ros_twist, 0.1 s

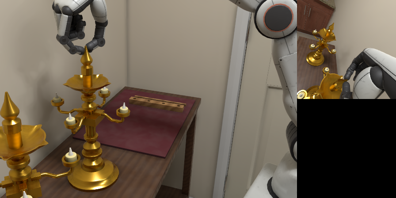R 576 322 1111, 1 0 -100, 28 96 0, 0, tips 22 50 155, 27 77 157, 10 63 99, -14 58 88, -30 58 80. Base. Camera -2 868 1345, 52 -75 -42, -82 -58 2

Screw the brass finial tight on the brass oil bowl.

twist: {linear: {x: 0.000, y: 0.000, z: 0.000}, angular: {x: 0.00, y: 0.00, z: 0.00}}
gripper: {position: 0.000}
thumb: {thumb_x: -0.010, thumb_y: -0.061, thumb_z: 0.019}
index: {index_x: -0.010, index_y: 0.057, index_z: 0.019}
middle: {middle_x: 0.000, middle_y: 0.000, middle_z: 0.000}
ring: {ring_x: 0.000, ring_y: 0.000, ring_z: 0.000}
little: {little_x: 0.000, little_y: 0.000, little_z: 0.000}
cmd_vel: {linear: {x: 0.000, y: 0.000}, angular: {z: 0.00}}
